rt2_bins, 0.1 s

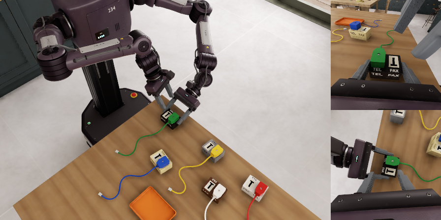R 529 3 914, 37 13 -92, 34 -94 0, 58. L 558 7 829, 6 -90 -42, -100 -7 0, 75. Camera 1100 -455 1816, -47 37 -80, 64 77 -2

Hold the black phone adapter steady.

0 129 128 127 128 128 128 121 121 129 127 127 128 140 105
